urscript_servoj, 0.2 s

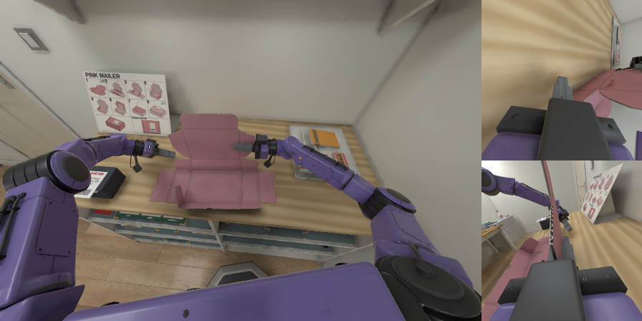R joints 47 45 120 87 -12 -50 -79, 572 -57 970, 21 98 -1, 98 -21 -7, 6. L joints 99 19 4 47 73 -82 -41, 655 240 863, 16 -78 -61, -42 -61 67, 0. Torso joints 739. Base. Head -8 52. Camera 125 -10 1448, 61 -8 -79, -14 -99 0
servoj([0.8152, 0.7849, 2.0951, 1.5255, -0.2057, -0.8652, -1.3771]) # right
rq_move(238) # right
servoj([1.7362, 0.3230, 0.0657, 0.8187, 1.2788, -1.4243, -0.7143]) # left
rq_move(255) # left
set_torso([0.739])
set_base([0.000, 0.000, 0.0000])
set_head([-0.1378, 0.9086])

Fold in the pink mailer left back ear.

servoj([0.8132, 0.7857, 2.0965, 1.5285, -0.2070, -0.8628, -1.3817]) # right
rq_move(255) # right
servoj([1.8281, 0.3014, 0.0640, 1.0368, 1.2800, -1.2765, -0.8622]) # left
set_base([0.000, 0.000, -0.0001])
